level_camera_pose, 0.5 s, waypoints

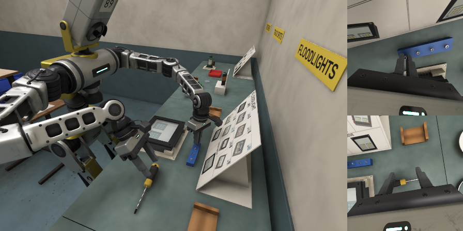R -56 425 413, 52 84 -15, -26 -2 -97, 55. L 130 523 669, 0 100 0, -73 0 -69, 8. Base. Camera 566, 2 50 86, 100 -4 0
R486606353552584485474498403055 L533631417500600500427500431008 B500500500

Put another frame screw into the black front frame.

R502613369532594491494493400039 L526623424500600500425500434000
